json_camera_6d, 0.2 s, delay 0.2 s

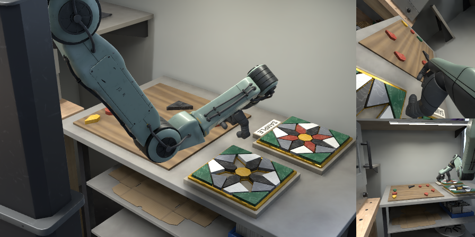R 175 45 1507, 14 82 56, -60 -37 71, 30, tips 22 22 130, 21 91 133, 8 52 89, -13 49 80. Base. Camera 821, 1 -88 -47
{"arm": {"position": [0.175, 0.045, 1.507], "rotation": [-0.786, 0.437, -0.438, -0.602, -0.374, 0.706], "gripper": 0.030, "thumb": [0.022, 0.022, 0.130], "index": [0.021, 0.091, 0.133], "middle": [0.008, 0.052, 0.089], "ring": [-0.013, 0.049, 0.080]}, "base": [0.000, 0.000, 0.000]}

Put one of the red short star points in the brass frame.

{"arm": {"position": [0.132, 0.002, 1.589], "rotation": [-0.800, 0.375, -0.469, -0.594, -0.384, 0.707], "gripper": 0.029, "thumb": [0.021, 0.022, 0.131], "index": [0.021, 0.090, 0.132], "middle": [0.008, 0.053, 0.089], "ring": [-0.013, 0.048, 0.080]}, "base": [0.000, 0.000, 0.000]}
